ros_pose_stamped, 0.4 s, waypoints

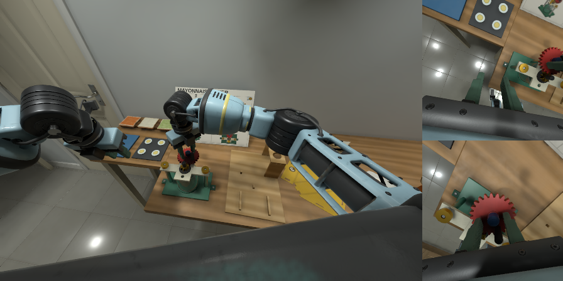R 477 29 159, 0 -1 -100, 52 -86 0, 39. L 418 228 249, 33 -4 -94, -12 -99 0, 32. Base. Head -8 44. Camera 98 -11 583, 71 -10 -69, -14 -99 0
right_pose: {position: {x: 0.4766, y: 0.0293, z: 0.1589}, orientation: {x: 0.963, y: 0.268, z: -0.001, w: 0.002}}
right_gripper: {position: 0.0391}
left_pose: {position: {x: 0.4179, y: 0.2276, z: 0.2493}, orientation: {x: 0.984, y: -0.060, z: 0.170, w: 0.010}}
left_gripper: {position: 0.0320}
base: {forward: 0.0000, left: 0.0000, turn_left: 0.000}
head: {pan: -0.141, tilt: 0.768}

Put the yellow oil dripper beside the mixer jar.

right_pose: {position: {x: 0.4759, y: 0.0243, z: 0.1839}, orientation: {x: 0.964, y: 0.267, z: -0.002, w: 0.004}}
right_gripper: {position: 0.0381}
left_pose: {position: {x: 0.4181, y: 0.2266, z: 0.2484}, orientation: {x: 0.984, y: -0.060, z: 0.170, w: 0.010}}
base: {forward: 0.0000, left: -0.0004, turn_left: 0.000}
head: {pan: -0.140, tilt: 0.767}
